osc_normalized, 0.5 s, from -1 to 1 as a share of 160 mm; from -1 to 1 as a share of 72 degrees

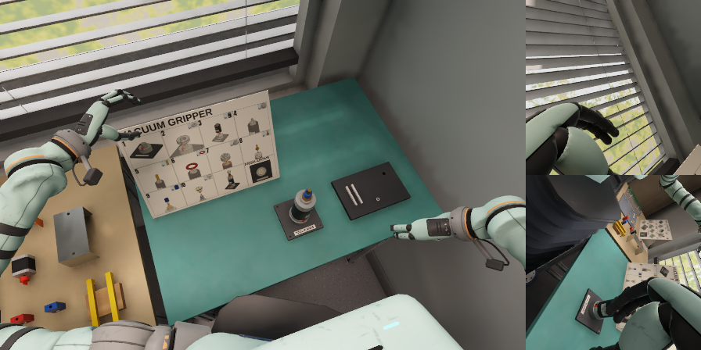R 334 -243 264, 28 1 -96, -17 98 -4, 40, tips 12 13 104, 18 65 106, 4 65 105. L 428 374 415, 56 -51 -66, -79 -9 -60, 52, tips 12 -7 105, 18 -71 106, 3 -72 106. Base. Camera 78 82 953, 44 3 -90, 15 -99 4

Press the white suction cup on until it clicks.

[-0.002, 0.001, 0.001, 0.000, 0.000, 0.000, 0.01, 0.000, 0.000, 0.000, 0.000, 0.000, 0.000, 0.000, 0.000, 0.000, 0.015, 0.721, -0.170, 0.167, 0.075, 0.049, -0.28, 0.000, 0.000, 0.000, 0.000, 0.000, 0.000, 0.000, 0.000, 0.000, 0.000, 0.000, 0.000]
